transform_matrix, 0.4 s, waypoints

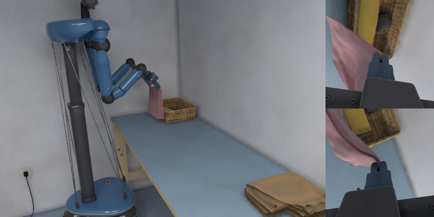R 498 -160 340, 66 23 -72, 75 -26 61, 3. L 512 103 340, 64 -3 -77, 77 -4 64, 3. Base. Camera -343 -2194 788, 38 88 -28, 91 -41 -5
right matrix: 0.048 0.751 0.659 0.498 0.938 -0.260 0.228 -0.160 0.342 0.607 -0.717 0.340; gripper: 0.003
left matrix: 0.055 0.769 0.638 0.512 0.999 -0.043 -0.033 0.103 0.002 0.638 -0.770 0.340; gripper: 0.003
base: 0.000 0.000 0.000

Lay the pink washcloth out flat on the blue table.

right matrix: 0.048 0.750 0.659 0.503 0.939 -0.258 0.225 -0.152 0.339 0.608 -0.718 0.338; gripper: 0.000
left matrix: 0.050 0.765 0.642 0.516 0.999 -0.040 -0.030 0.112 0.003 0.642 -0.766 0.339; gripper: 0.000
